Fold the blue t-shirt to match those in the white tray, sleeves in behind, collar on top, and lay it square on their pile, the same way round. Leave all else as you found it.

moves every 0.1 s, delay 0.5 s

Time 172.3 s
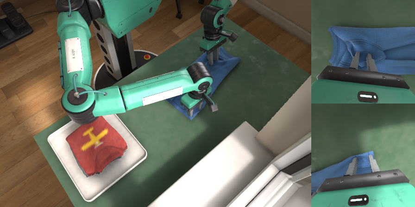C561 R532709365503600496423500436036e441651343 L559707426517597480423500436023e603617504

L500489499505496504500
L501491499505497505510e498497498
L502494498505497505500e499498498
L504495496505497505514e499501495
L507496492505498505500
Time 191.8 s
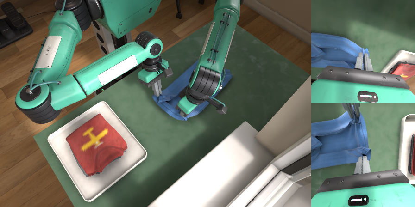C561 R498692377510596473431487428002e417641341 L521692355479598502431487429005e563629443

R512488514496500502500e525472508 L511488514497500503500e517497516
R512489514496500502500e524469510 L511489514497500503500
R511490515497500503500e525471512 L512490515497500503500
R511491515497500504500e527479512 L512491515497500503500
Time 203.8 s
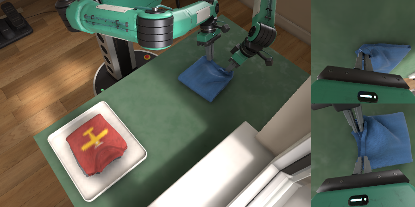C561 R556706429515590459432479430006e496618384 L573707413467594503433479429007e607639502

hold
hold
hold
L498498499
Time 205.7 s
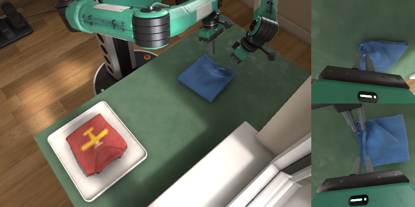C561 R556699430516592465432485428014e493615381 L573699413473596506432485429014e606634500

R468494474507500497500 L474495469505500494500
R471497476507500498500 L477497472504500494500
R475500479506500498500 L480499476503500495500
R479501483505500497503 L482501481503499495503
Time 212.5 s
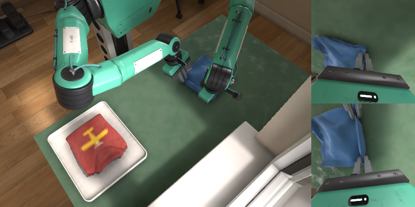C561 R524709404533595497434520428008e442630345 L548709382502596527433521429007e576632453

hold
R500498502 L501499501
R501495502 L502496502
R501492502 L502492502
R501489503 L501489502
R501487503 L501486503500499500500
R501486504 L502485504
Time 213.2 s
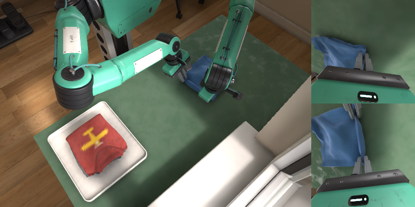C561 R524708404532595497434520428008e442630345 L548708382502596527433521429007e576632453

R502485504 L503485504
R503484504499500500500 L503484504
R504483505 L503482505499500501500e502490505
R504482506499500501500e506487505 L504481506
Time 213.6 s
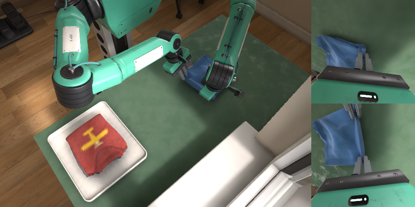C561 R525704404532595497434520428007e442628345 L548704383502596527434521428006e577630454

R505480507498500502500e509486506 L505480507498500501500
R506479508e510484508 L506479508498500502500
R507480510498500502500e513486509 L508479510498500502500
R508479511498500502500e514486509 L509479510498500502500
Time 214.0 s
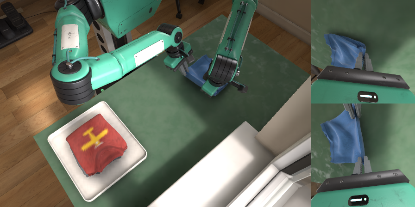C561 R526698406532595496434520428007e443624346 L550698384501596527434521428006e578626457

R509479511498500502500 L509479511
R508480511498500502500 L508480511498500502500
R508481510498500502500 L507481510497500502500
R507482510497500502500 L508482510497500503500
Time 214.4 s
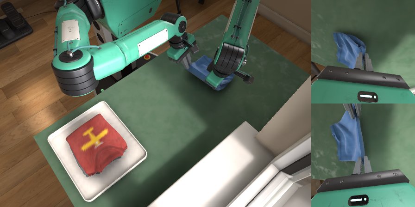C561 R529689408530595494433516427007e447617350 L552689387499597524433517427006e582622462

R507484510496500503500 L507483509497500503500
R507485509496500503500 L507485509497500503500
R507485508497500503500 L507485508497500503500
R505486508497500503500 L506486508497500503500e506497512
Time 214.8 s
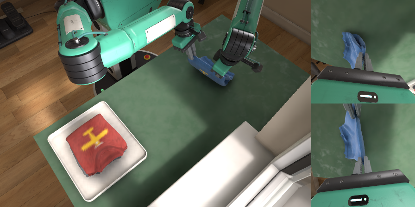C561 R533681412527596491433512427007e453611354 L556681391496598521433513427006e586618469

R505488507497500502500 L505488507497500502500e505497511
R505489508498500502500 L504489507498500502500e504497510
R504491507498500502500 L504490506498500502500
R503492505 L504492505
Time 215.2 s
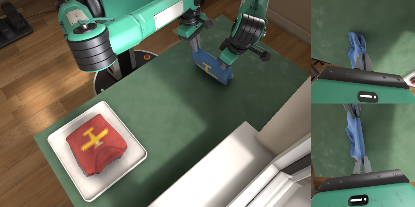C561 R536674416523596486432505426007e459606359 L560674395491598516432506426006e590617475

R501495503499500501500 L502495503499500501500
hold
hold
R499499500
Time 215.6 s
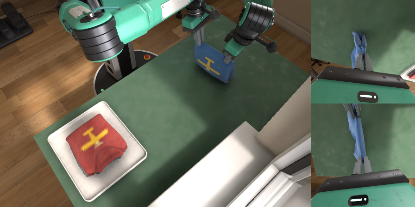C561 R539670419519597483432500426007e464602364 L562670397488598513432501426006e592615481

L499499501
hold
hold
R498499500
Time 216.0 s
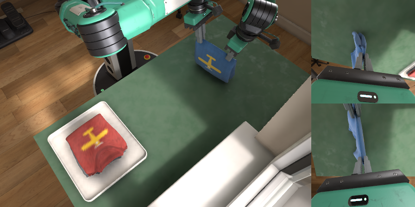C561 R539669419518597482432499426007e465601365 L563669398487598512432500426006e593615482

hold
hold
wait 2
R499499501 L499498500
R499494501e500493501 L499493500e500496498
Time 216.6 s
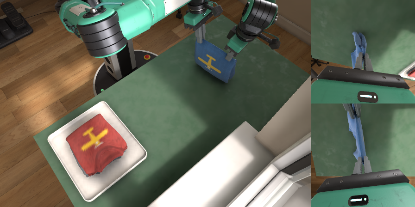C561 R539668419518597482432499426007e464601364 L563669398487598512432500426006e593615482

R499486501e500486501 L499486501e500488498
R499478501e500481500 L499479501e500482499
R499474501e500479500 L499474501e499479498
R499474500e500479499 L499474500e499479498
R499476500e500480499 L499476500e499479498
R499478500e500481499 L500478500e500480498
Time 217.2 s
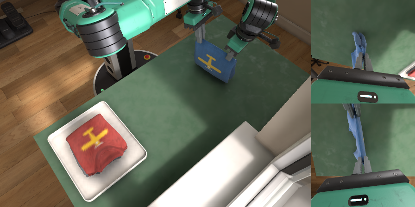C561 R539667419518597482432499426007e464598365 L563667398487598512432500426006e593612482

R499478501e501481499 L500478501e500481498
R499479501e501481499 L499478501e500481498
R499479501e501481500 L499479501e500480498
R499482501e501482499 L499482500e500482498
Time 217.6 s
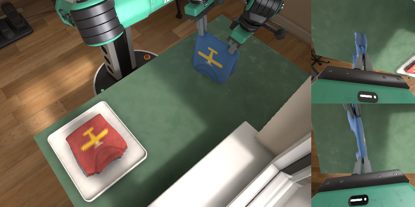C561 R539656419518597482432499426007e464588365 L563656398487598512432500426006e593602482

R499489501e502488499 L499489500e500488498
hold
hold
hold
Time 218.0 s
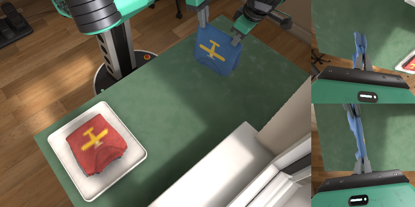C561 R539647419518597482432499426007e464579365 L563647398487598512432500426006e593593482

hold
hold
hold
L499499501
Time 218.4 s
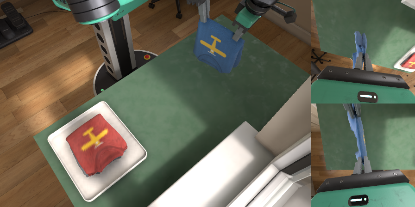C561 R539644419518597482432499426007e464576365 L563644398487598512432500426006e593590482

hold
hold
hold
hold
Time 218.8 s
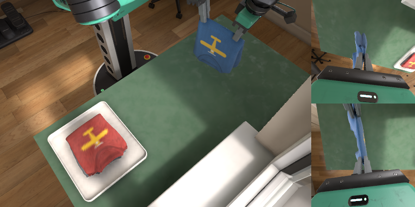C561 R539644419518597482432499426007e464576365 L563644398487598512432500426006e593590482

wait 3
B499499500
B497494500
B494486500
B491478500
B487470500
B484464500
B480457500
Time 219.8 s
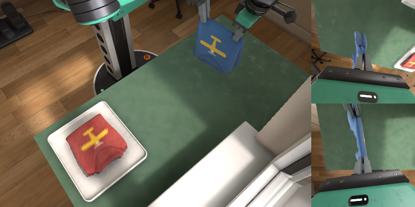C561 R539644419518597482432499426007e463576365 L562644398487598512432500426006e592590482

B478451500
B476445500
R497499499 B474442500
B472438499
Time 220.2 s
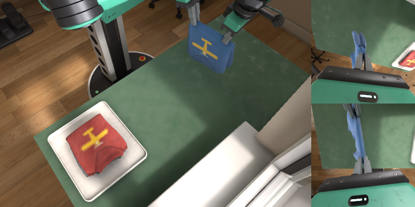C561 R526644414518597482432499426007e450576360 L550644393487598512432500426006e580590477

B472436499
B472435500
B472436500
B472437500
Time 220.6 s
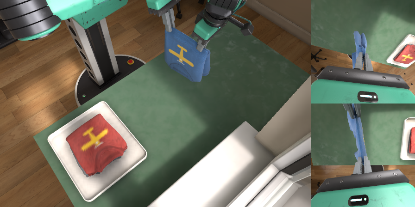C561 R502644406518597482432499426007e427576352 L526644385487598512432500426006e556590469

B473439500
B474442500
B476447499
B478452499
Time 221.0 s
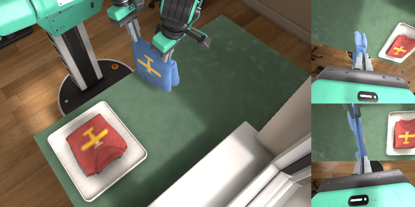C561 R473643396518597482432499426007e398576342 L497644375487598512432500426006e528590459

B481458500
B484464500
B487471500
B491480500
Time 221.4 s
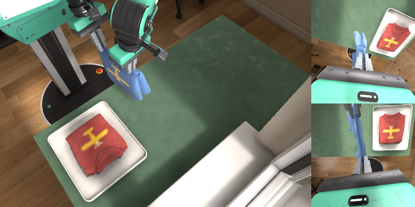C561 R447643387518597482432499427007e372576333 L471644365487598512432500427006e502590449

B495487500
hold
hold
hold
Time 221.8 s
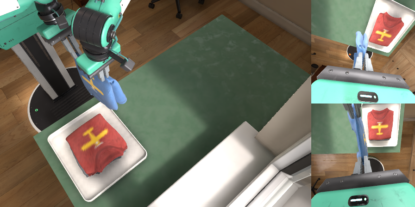C561 R431643381518597482432499427007e356576327 L454644359487598512432500427006e485590444

hold
hold
hold
hold
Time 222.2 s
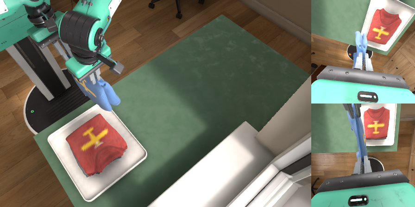C561 R428644380518597482432499427007e353576325 L451644358487598512432500427006e482590442

hold
hold
hold
hold
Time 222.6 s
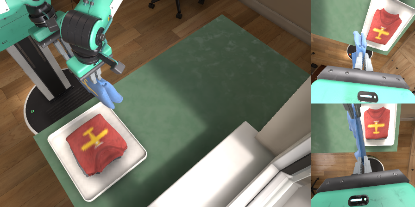C561 R428643380518597482432499427007e353576326 L451644359487598512432500427006e482590442

hold
hold
hold
hold
